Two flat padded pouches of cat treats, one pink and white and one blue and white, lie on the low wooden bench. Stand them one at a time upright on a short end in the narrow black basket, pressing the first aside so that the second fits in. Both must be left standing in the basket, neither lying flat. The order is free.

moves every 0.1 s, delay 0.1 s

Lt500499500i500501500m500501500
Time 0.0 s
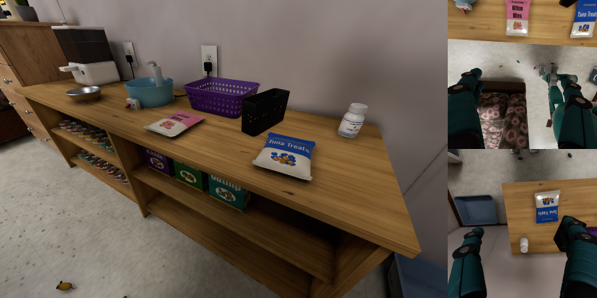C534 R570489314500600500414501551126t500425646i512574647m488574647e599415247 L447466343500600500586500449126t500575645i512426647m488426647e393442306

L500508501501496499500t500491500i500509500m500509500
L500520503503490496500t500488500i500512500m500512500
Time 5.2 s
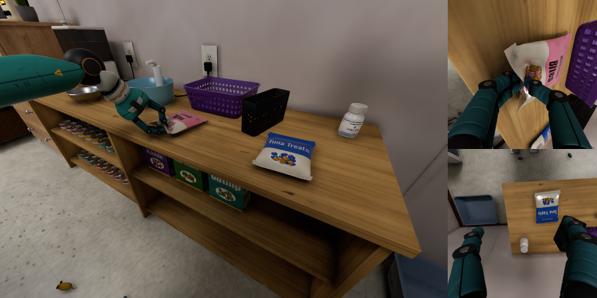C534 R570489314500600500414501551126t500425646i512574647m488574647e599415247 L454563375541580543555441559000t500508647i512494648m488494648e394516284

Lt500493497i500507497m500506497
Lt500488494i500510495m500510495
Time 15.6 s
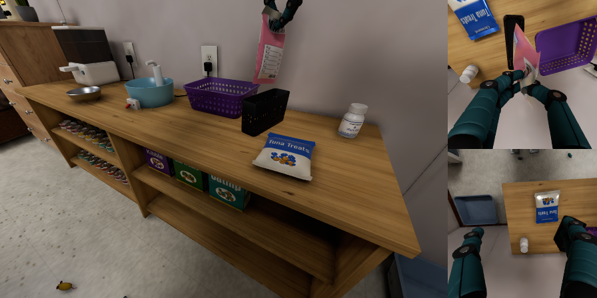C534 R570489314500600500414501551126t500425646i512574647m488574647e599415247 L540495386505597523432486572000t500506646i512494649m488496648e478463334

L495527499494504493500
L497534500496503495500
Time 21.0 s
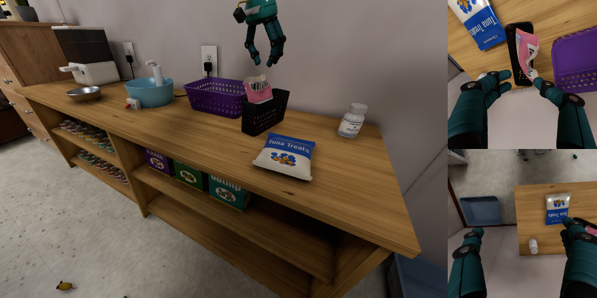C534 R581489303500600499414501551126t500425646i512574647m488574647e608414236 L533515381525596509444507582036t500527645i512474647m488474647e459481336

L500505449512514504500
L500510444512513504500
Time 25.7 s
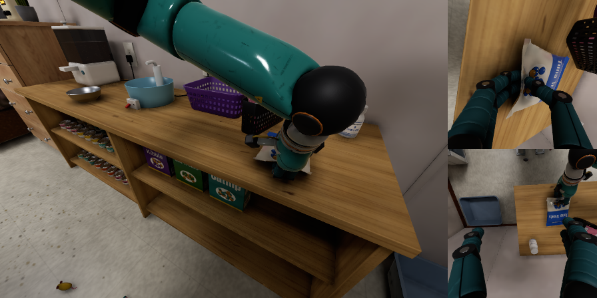C534 R581488303500600500414501551126t500425646i512574647m488574647e608414236 L538564327512581557516442580001t500511646i512493647m488493647e471492331

Lt500494499i500506499m500505499
Lt500494499
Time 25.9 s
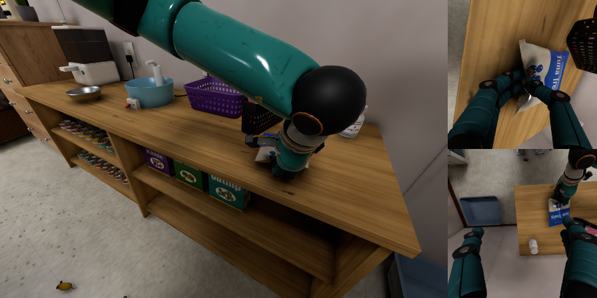C534 R581488303500600499414501551126t500425646i512574647m488574647e608414236 L538564327512581557516442580000t500509646i512495648m488496647e471492331

Lt500496499
Lt500493497i500508497m500506498
Lt500489495i500511495m500510496
Lt500487494i500512494m500511495
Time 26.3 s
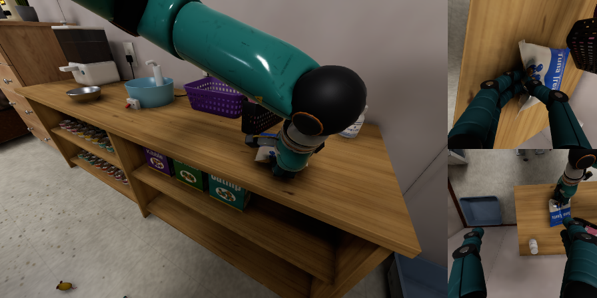C534 R581488303500600499414501551126t500425646i512574647m488574647e608414236 L538564327512581557516442580000t500508647i512495648m488497648e471492331

L499495501e503494501
L499487502501500501500
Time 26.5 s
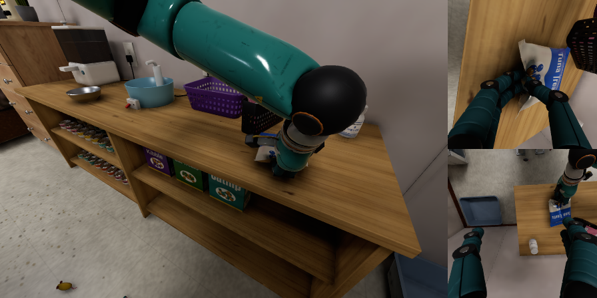C534 R581488303500600499414501551126t500425646i512574647m488574647e608414236 L538564327512581557516442580000t500508647i512495648m488497648e471492331

L500474502
L500461501
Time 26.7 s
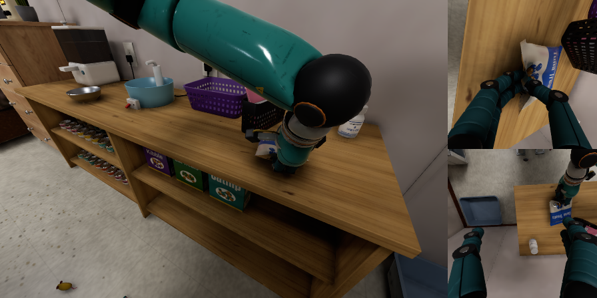C534 R581489303500600499414501551126t500425646i512574647m488574647e608414236 L538558328512581558516441579000t500508647i512495648m488497648e471487332

L501451501
L501446501500501501500e499467508
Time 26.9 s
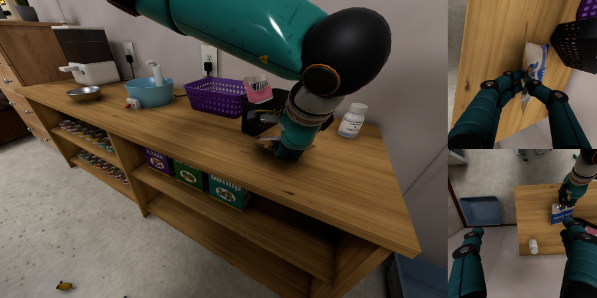C534 R581489303500600499414501551126t500425646i512574647m488574647e608414236 L538547328512581558516441579000t500508647i512495648m488497648e470482334

L501444502499505503500e497461508
L501443504498510506500
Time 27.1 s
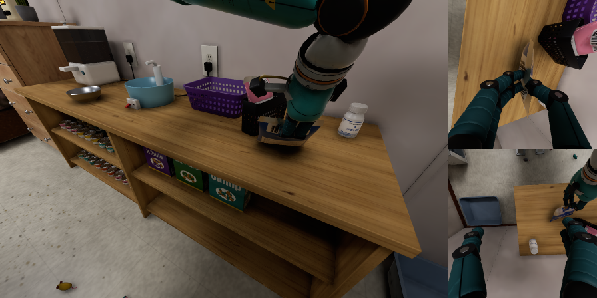C533 R576486307500600499413501550126t500425646i512574647m488574647e604411240 L533535331511581558518441579000t500508647i512495648m488497648e465475337

L501444506497516509500
L501445508497521512500
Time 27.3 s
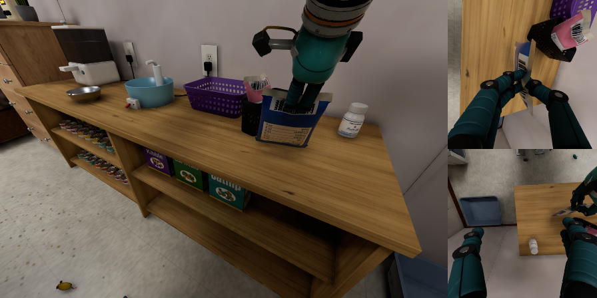C534 R579485304500600499414501551126t500425646i512574647m488574647e606411237 L536519330514583554534445576000t500508646i512495648m488497648e465461338

L502447509497523513500
L503451510496524512500
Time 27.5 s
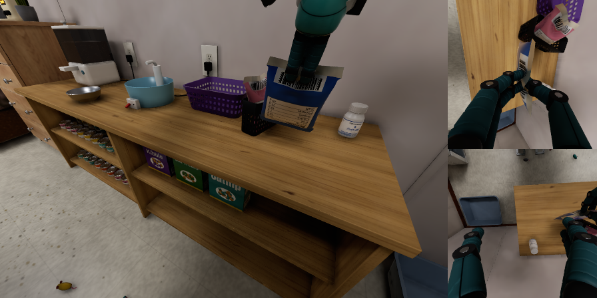C535 R580488307500600499414501551126t500425646i512574647m488574647e607414240 L537513334515585551547449572000t500508646i512495648m488497648e464459341

L502461514496524512500
L502472518497525511500e488479498
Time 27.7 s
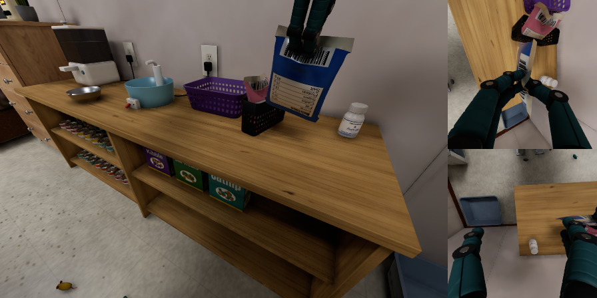C534 R579485304500600500414500551126t500425646i512574647m488574647e606411237 L537500333516588545564456563000t500508646i512495648m488497648e460450338

L503484522498526510500
L504492526498526509500
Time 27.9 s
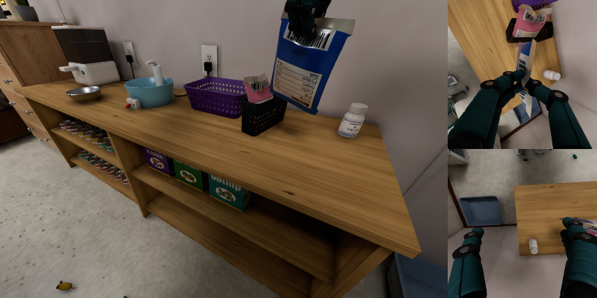C533 R576485307500600500413501550126t500425646i512574647m488574647e604411240 L535495340516590541578463551000t500508646i512495648m488497648e455445339

L505497530498526509500
L505498534498527508500
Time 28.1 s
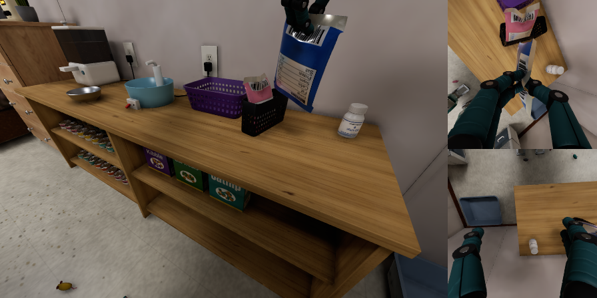C534 R581489303500600499414501551126t500425646i512574647m488574647e608414236 L541497344518592534591471530000t500508646i512495648m488497648e457447336

L505498535498527507500
L505498536498527507500
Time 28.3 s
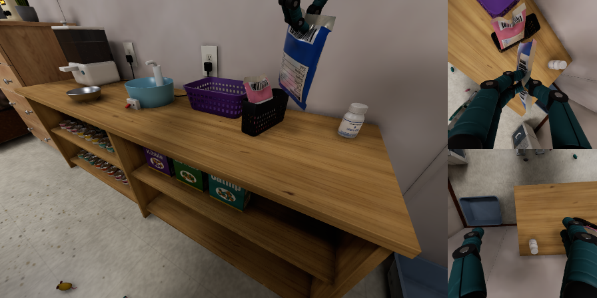C534 R581489303500600499414501551126t500425646i512574647m488574647e608414236 L542496350519594530596476516000t500508646i512495648m488498648e457448336

L505498536499527506500
L505498536499527505500
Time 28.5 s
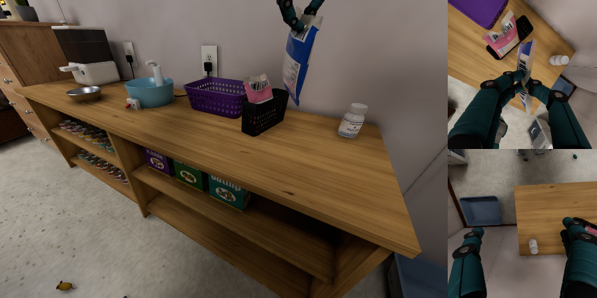C533 R576486307500600500413501550126t500425646i512574647m488574647e604411240 L538493361519595524598481497000t500508646i512495648m488498647e452445339

L505497534499528504500
L504497531499528503500
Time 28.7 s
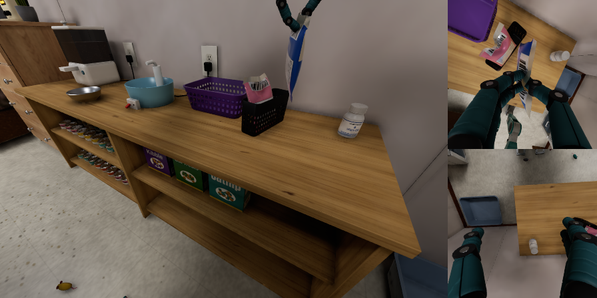C534 R581489303500600500414501551126t500425646i512574647m488574647e608414236 L545495367521596517595484471000t500508646i512495648m488498647e461450336

L504498528500528503500
L504498524500528503500
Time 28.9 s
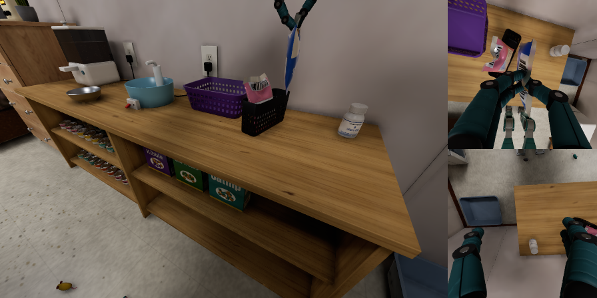C534 R581489303500600500414501551126t500425646i512574647m488574647e608414236 L545495372522597513589485457000t500508646i512495648m488498647e463450336

L503498518500523502500
L501499512500517501500
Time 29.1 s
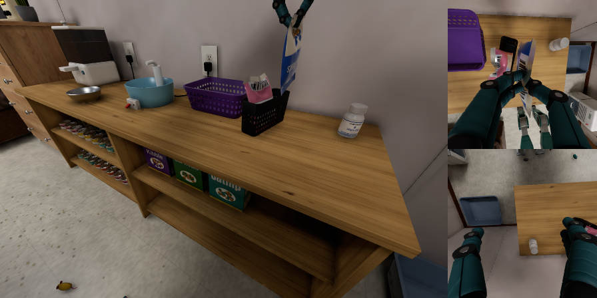C533 R576486307500600499413501550126t500425646i512574647m488574647e604411240 L541491380522597508579487441000t500508646i512495648m488498647e463448338

L500499506500510500500
hold
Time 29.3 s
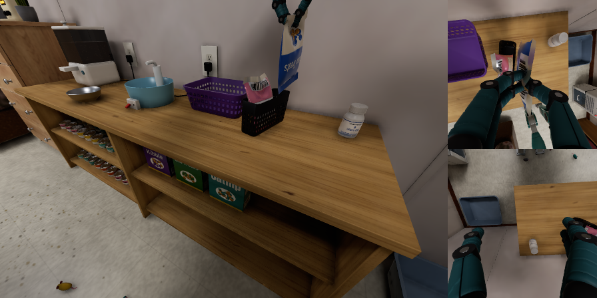C534 R581489303500600499414501551126t500425646i512574647m488574647e608414236 L547494378523597505572487432000t500508646i512495648m488498647e471451335

L500500501
hold
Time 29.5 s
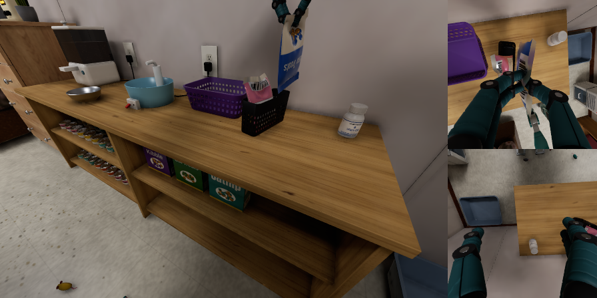C533 R576486307500600499413501550126t500425646i512574647m488574647e604411240 L541491382523597505571487431000t500508646i512495648m488498647e467448337

hold
hold
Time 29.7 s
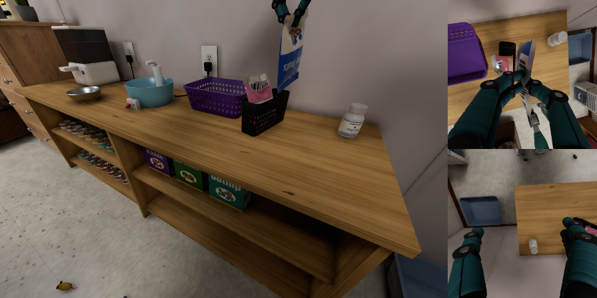C534 R581489303500600499414501551126t500425646i512574647m488574647e608414236 L547494379523597505571487431000t500508646i512495648m488498647e472451335

hold
hold
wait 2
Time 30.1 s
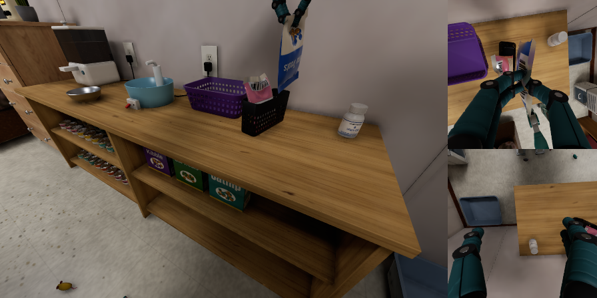C534 R581489303500600499414501551126t500425646i512574647m488574647e608414236 L547494379523597505571487431000t500508646i512495648m488498647e472451335

hold
hold
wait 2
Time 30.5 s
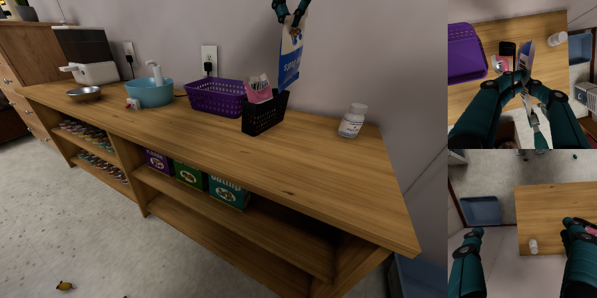C534 R581489303500600499414501551126t500425646i512574647m488574647e608414236 L547494379523597505571487431000t500508646i512495648m488497648e472451335

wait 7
L492503502499502506500
L485506504498503511500
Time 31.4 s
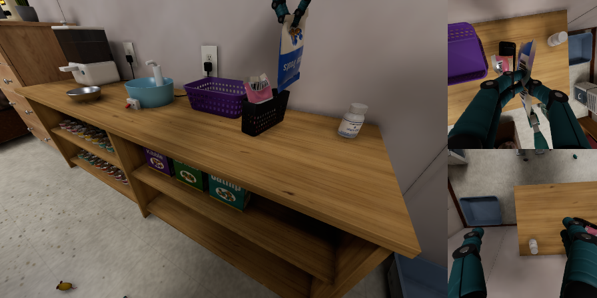C534 R581489303500600499414501551126t500425646i512574647m488574647e608414236 L547494379523597505571487431000t500508646i512495648m488497648e472451335

L485512504498503510500
L488517503499502508500
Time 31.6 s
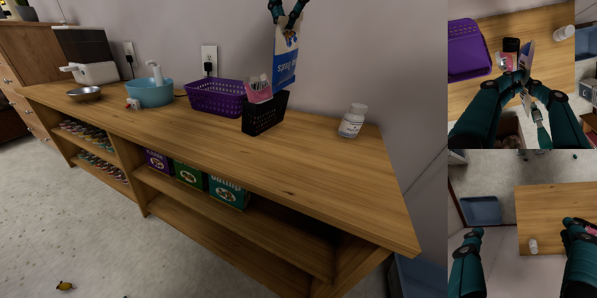C533 R576486307500600499413501550126t500425646i512574647m488574647e604411240 L537493383514599503571492430000t500508646i512495648m488497648e470448337

L493522502500501505500
L497525500500501502500
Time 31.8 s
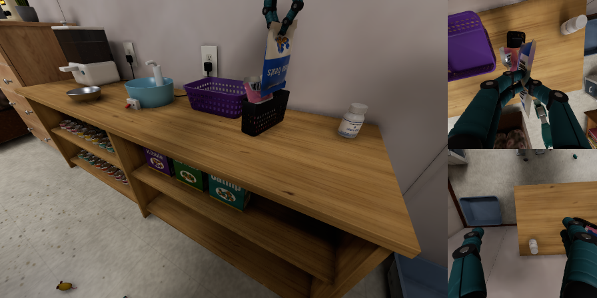C534 R581489303500600499414501551126t500425646i512574647m488574647e608414236 L540499380509600502569495428000t500508646i512495648m488497648e476452334

L498526500
L499526502
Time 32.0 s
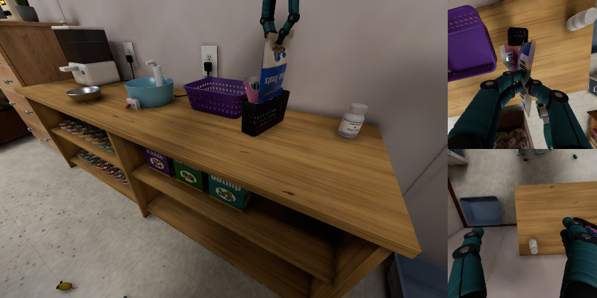C534 R581489303500600499414501551126t500425646i512574647m488574647e608414236 L540505380508600502569496428000t500508646i512495648m488497648e476454334

L499526502
L499525501
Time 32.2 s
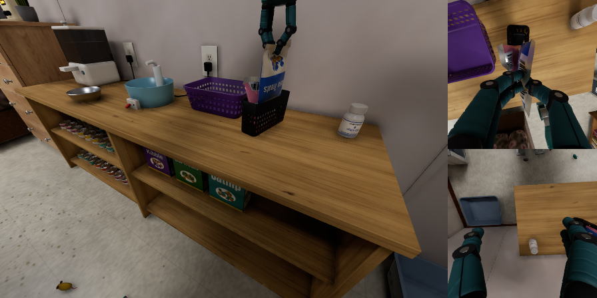C534 R581489303500600499414501551126t500425646i512574647m488574647e608414236 L539511381508600502569496427000t500508646i512495648m488497648e475457335

L499523501
L499522500
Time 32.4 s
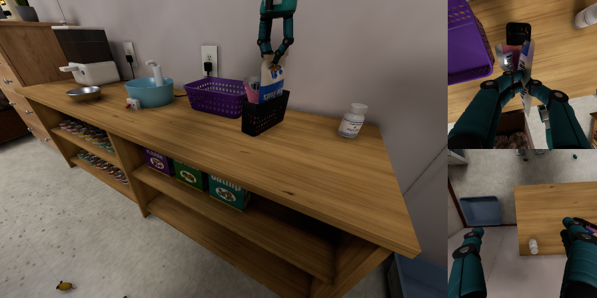C534 R581489303500600499414501551126t500425646i512574647m488574647e608414236 L539517381508600502569496428000t500508646i512495648m488497648e475461335

L500520500
L500520499
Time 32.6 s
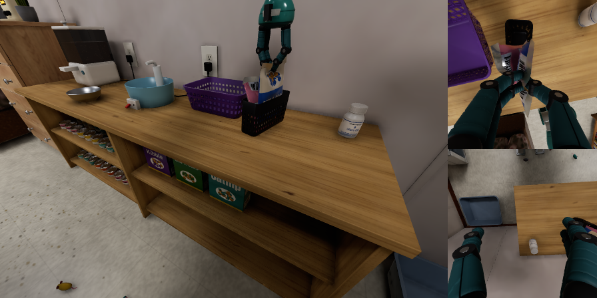C533 R576486307500600499413501550126t500425646i512574647m488574647e604411240 L533518384508600502570496428000t500508646i512495648m488497648e469460338

L500518499
L500515500
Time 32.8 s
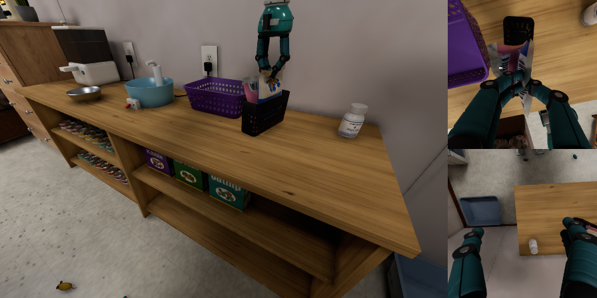C533 R576486307500600499413501550126t500425646i512574647m488574647e604411240 L533522384508600502570496428000t500508646i512495648m488497648e470462337

L500508500
hold
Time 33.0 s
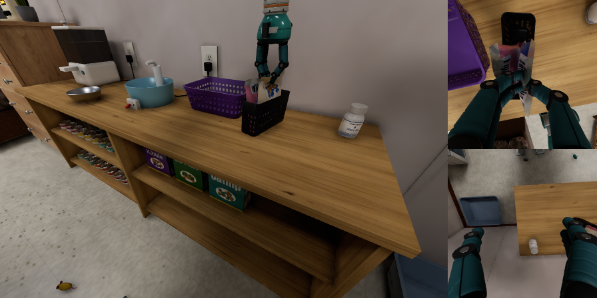C533 R576486307500600499413501550126t500425646i512574647m488574647e604411240 L533526384508600502570496428000t500508646i512495648m488497648e470464337

hold
hold
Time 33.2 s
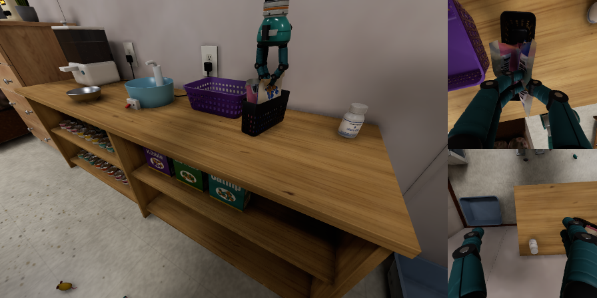C534 R581489303500600499414501551126t500425646i512574647m488574647e608414236 L539529381508600502569496428000t500508646i512495648m488498647e475467335

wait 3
Lt500492496i500508496m500505497
Lt500507499i500492499m500490500
Lt500522500i500477499m500477500
Lt500525500i500478499m500471500
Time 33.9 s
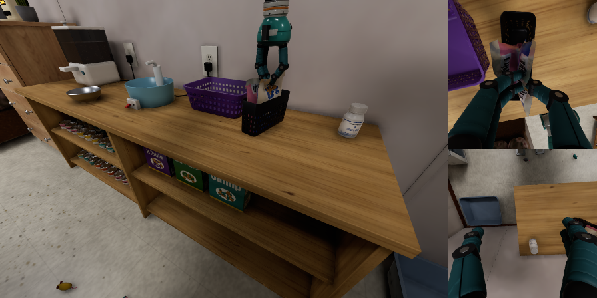C534 R581489303500600499414501551126t500425646i512574647m488574647e608414236 L539529381508600502569496428000t500510645i512493647m488494647e475467335

Lt500521500i500478500
Lt500510499
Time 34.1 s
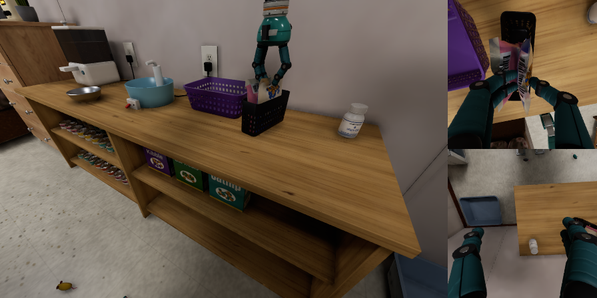C534 R581489303500600499414501551126t500425646i512574647m488574647e608414236 L539529381508600502569496428027t500524646i512479647m488480648e475467335

Lm500494499
hold
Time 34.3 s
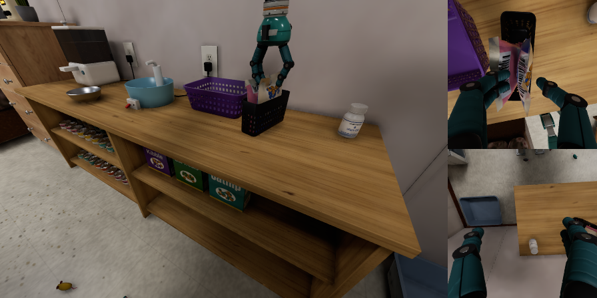C534 R581489303500600499414501551126t500425646i512574647m488574647e608414236 L539529381508600502569496428046t500533646i512470647m488469647e475467335

hold
hold
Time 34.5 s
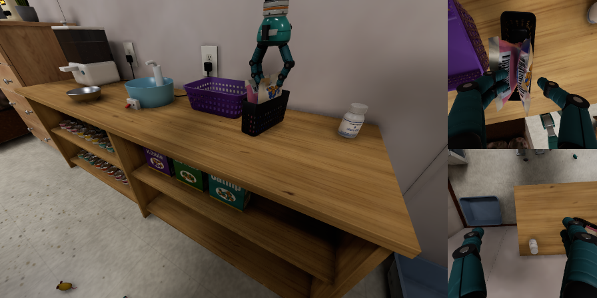C534 R581489303500600499414501551126t500425646i512574647m488574647e608414236 L539529381508600502569496428050t500534645i512467647m488467646e475467335

hold
L500499500
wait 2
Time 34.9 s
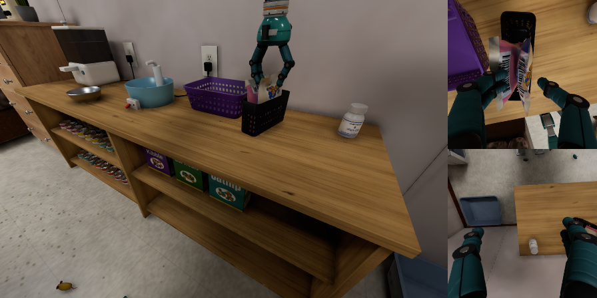C534 R581489303500600499414501551126t500425646i512574647m488574647e608414236 L539529381508600502569496428050t500534645i512467647m488467646e475467335

L500494500
L500486500
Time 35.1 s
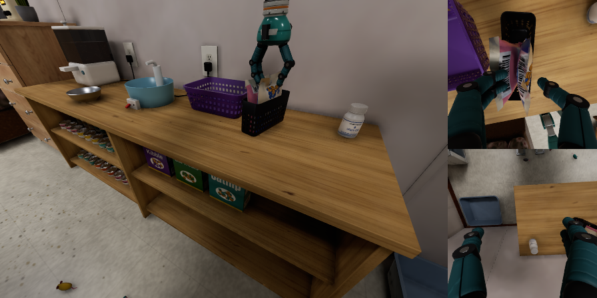C534 R581489303500600499414501551126t500425646i512574647m488574647e608414236 L539529381508600502569496428050t500534645i512467647m488467646e475467335

L500477500
L499470499
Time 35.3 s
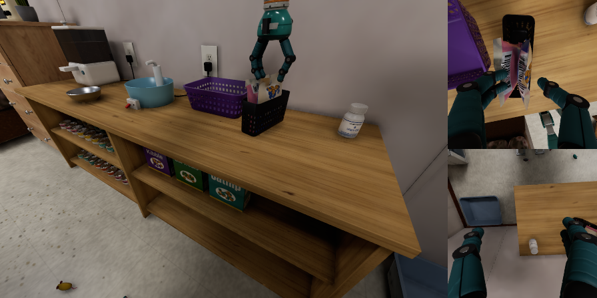C533 R576486307500600499413501550126t500425646i512574647m488574647e604411240 L533522384508600502570496428050t500534645i512467647m488467646e469462338

L495467493
L489466485
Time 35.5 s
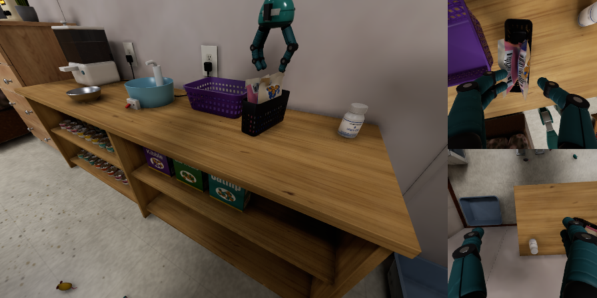C534 R581489303500600499414501551126t500425646i512574647m488574647e608414236 L539518380508600502569496428050t500534645i512467647m488467646e474462335

L483468476
L479470469499500500500
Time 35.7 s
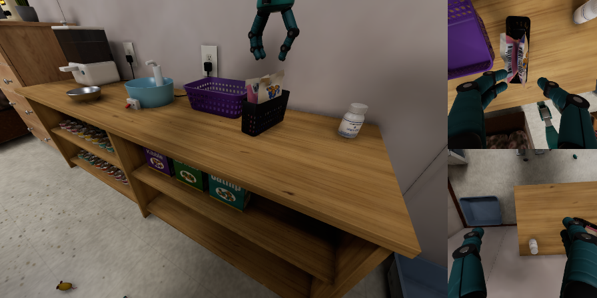C534 R581489303500600499414500551126t500425646i512574647m488574647e608414236 L534509375508600503569497427050t500534645i512467647m488467646e464456337

L480476470
L485483476e475487499
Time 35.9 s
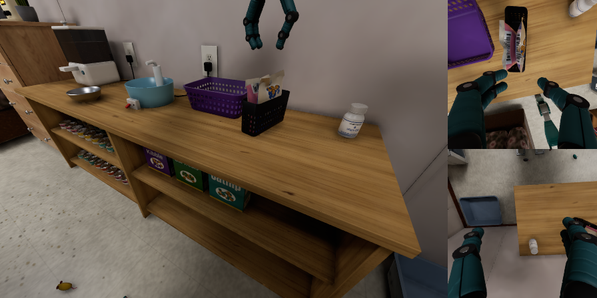C533 R576486307500600499413500550126t500425646i512574647m488574647e604411240 L525501373508600503570497428050t500534645i512467647m488467646e455452340

L491490485
hold
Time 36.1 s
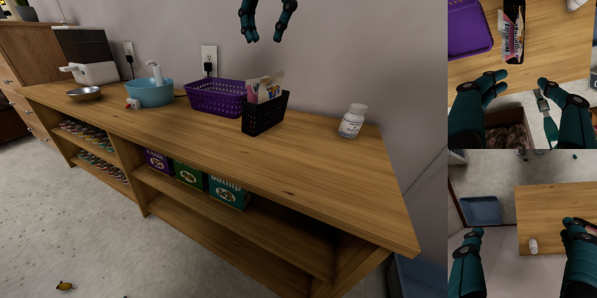C533 R576486307500600500413500550126t500425646i512574647m488574647e604411240 L522498368508600503570497428050t500534645i512467647m488467646e449449339

hold
hold
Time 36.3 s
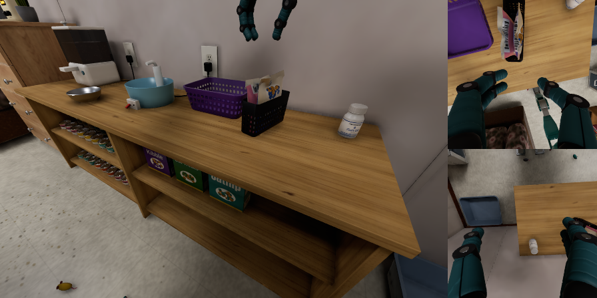C534 R581489303500600499414501551126t500425646i512574647m488574647e608414236 L527500364508600502569496427050t500534645i512467647m488467646e453451337

hold
hold
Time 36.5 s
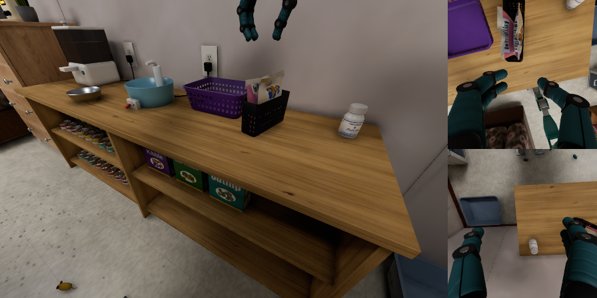C533 R576486307500600499413501550126t500425646i512574647m488574647e604411240 L522498367507600502570496428050t500534645i512467647m488467646e448448339

hold
hold
